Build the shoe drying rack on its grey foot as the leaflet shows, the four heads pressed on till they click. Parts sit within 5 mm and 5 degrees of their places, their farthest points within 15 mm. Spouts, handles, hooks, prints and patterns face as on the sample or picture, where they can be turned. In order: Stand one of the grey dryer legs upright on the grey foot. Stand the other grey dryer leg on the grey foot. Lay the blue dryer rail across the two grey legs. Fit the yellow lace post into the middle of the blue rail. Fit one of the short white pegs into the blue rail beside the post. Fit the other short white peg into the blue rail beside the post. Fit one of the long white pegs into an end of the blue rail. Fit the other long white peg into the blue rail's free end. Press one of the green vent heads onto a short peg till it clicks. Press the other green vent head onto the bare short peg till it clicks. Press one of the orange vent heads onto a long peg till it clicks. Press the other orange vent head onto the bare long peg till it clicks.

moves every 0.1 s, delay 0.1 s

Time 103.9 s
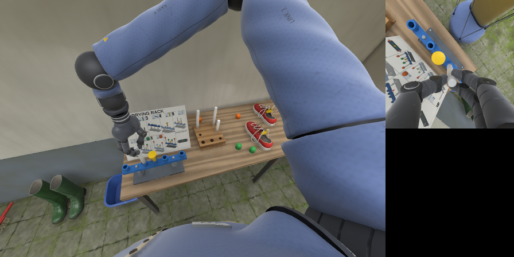C548 R436628329499600496451496413003t500486675i515513677m485510677e530499366 E490547

Rt500538476i500466481
hold
hold
R499508499
R499515499e495509503
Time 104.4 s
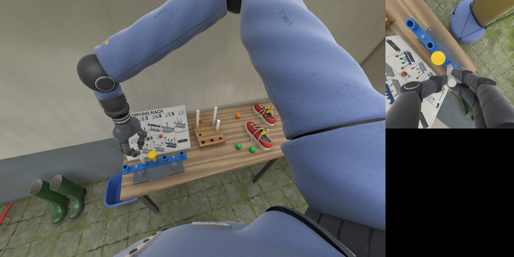C548 R436629329499600496451496413003t500486675i515512677m485510677e530500366 E490547

R499517498
R499515498
R500510498
R500505499
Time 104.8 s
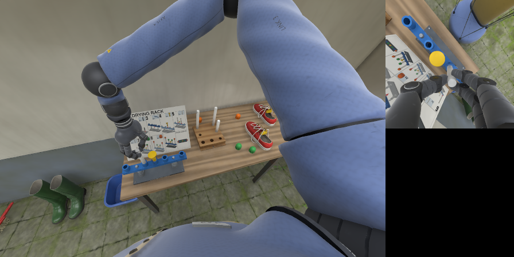C548 R436634329499600496451496413003t500486675i515512677m485510677e528502367 E490547

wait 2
R499501499t500521490i500482492m500484493
R499499499t500501500i500499500m500499500
Rt500499500i500501500m500501500
R500498499t500497500i500502500m500502500
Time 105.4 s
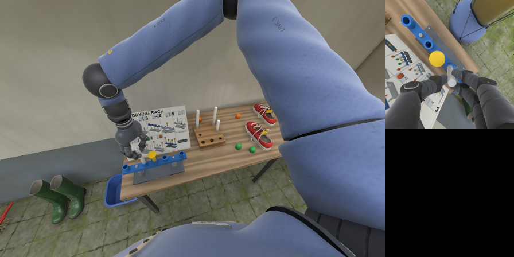C548 R436634329499600496451496413006t500484676i515514678m485511677e528502367 E490547

R500489498t500497499i500503499m500503499
R500478499t500492500i500508500m500511500
R505470502t500490500i500509499m500514500
R513469508t500492501i500509500e522479494
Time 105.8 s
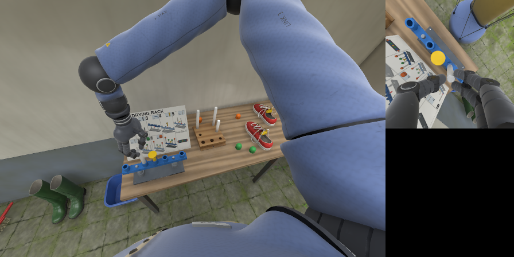C548 R437627330499600496451496413021t500477676i515521678m485520677e532498365 E490547

R525477517t500497501i500504501m500505501
R537487525i500501501
R543496530500500499500
R544501532501500499500i500499500e548499502
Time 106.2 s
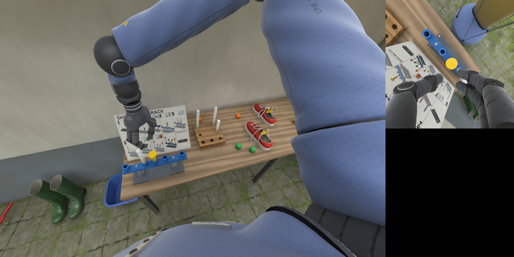C548 R451620340499600496451496413029t500474676i515525678m485525678e550493366 E490547

R544504530e547501500
R544505529e547504500
R544507530e546507500
R544509530501500499500e546508499
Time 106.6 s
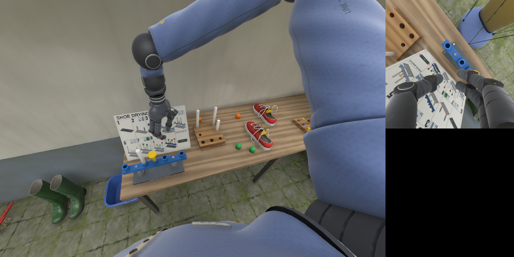C548 R470623353499600497451497413028t500474676i515525678m485525678e570494365 E490547

R543510530e543509497
R543510530e542509496
R543510530e541509495
R543511530502500499500e540512495
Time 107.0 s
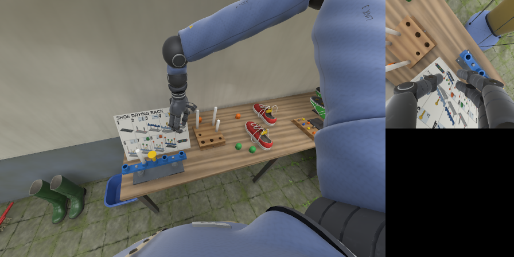C548 R489628367499600497451497413028t500474676i515525678m485525678e589498363 E490547

R543512530e538513494
R543512529e537511492
R543512529e535512492
R543512529e533512492
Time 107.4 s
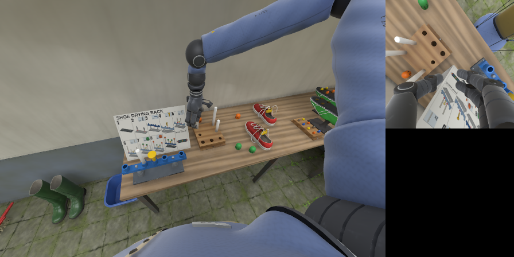C548 R508633380499600498451498413028t500474676i515525678m485525678e605502360 E490547

R543513529e532511491
R543514529e529512491
R542514529502500499500e527514492
R542513529e530523493
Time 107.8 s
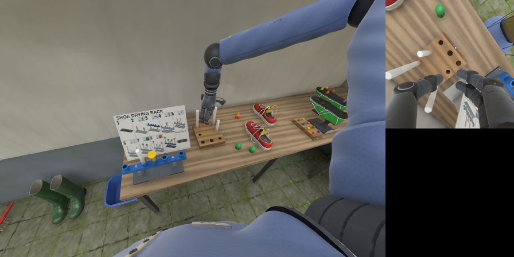C548 R527640393500600498451498413028t500474676i515525678m485525678e617507356 E490547

R539512527e530529494
R535512523
R526509518
R517505512
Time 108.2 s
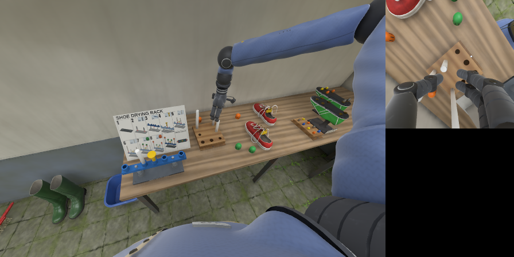C548 R542645403500600499451499413028t500474676i515525678m485525678e627516353 E490547

R508501505
hold
hold
hold
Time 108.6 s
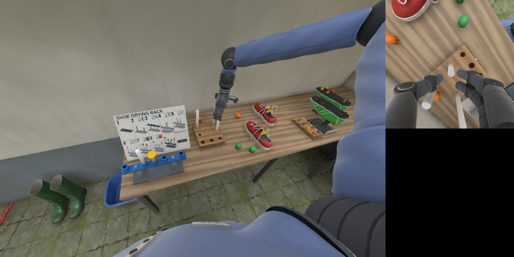C548 R544646405500600499451499413028t500474676i515525678m485525678e628516353 E490547

R499508499
R499517499
R499522498
R499522499501500500500t500504500i500496500m500496500
